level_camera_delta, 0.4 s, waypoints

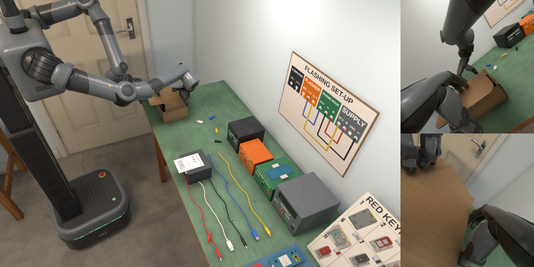R -91 935 1267, 0 100 0, -26 0 97, 66, tips 17 6 124, 27 88 125, 6 88 124, -16 88 121. L -273 860 1199, 23 97 10, -89 25 -38, 84, tips 17 3 124, 28 -97 125, 6 -97 124, -17 -97 121. Base. Camera 990, 0 68 73, 100 0 0

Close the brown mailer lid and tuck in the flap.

R500500500500500500501t500500500i500500500m500500500r500500500 L530515526509505479499t500500500i500500500m500499500r500500500 B500500500
